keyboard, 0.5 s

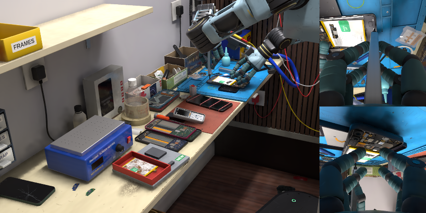R 273 601 1542, -71 70 6, -7 2 -100, 20, tips 19 -18 131, 19 18 131, -19 18 131, -19 -18 131. L 188 565 1618, 13 98 14, -80 2 60, 7, tips 19 13 131, 19 -10 131, -19 -4 129, -19 6 130. Base. Camera 645, -2 42 91, 100 5 0

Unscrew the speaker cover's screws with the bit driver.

R> z6 L> a19 q58 x7 index 1 -1 0
